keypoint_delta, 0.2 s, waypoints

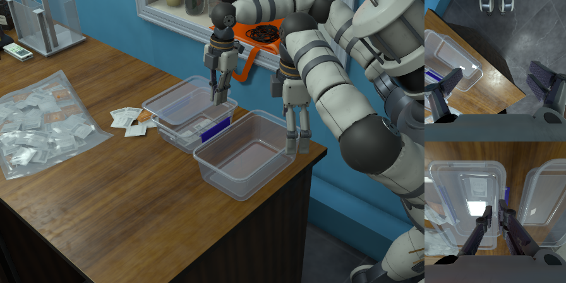R -18 783 1228, -12 99 -8, 72 3 -69, 11. L 139 654 874, 0 100 0, 3 0 -100, 120. Camera 1671, -2 61 79, 100 4 0

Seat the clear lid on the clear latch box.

R516511500502500497496500503 L500500500
